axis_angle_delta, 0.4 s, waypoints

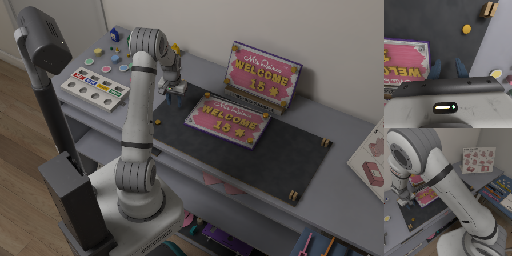R 466 346 82, 0 0 -100, -52 85 0, 36. Base. Camera -318 -828 1487, 40 54 -74, 77 -63 -5

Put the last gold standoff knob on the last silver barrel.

position: -5.5 0.8 -0.5; rotation: 0.00 0.00 1.00 47.2
base: 0.0 0.0 0.0
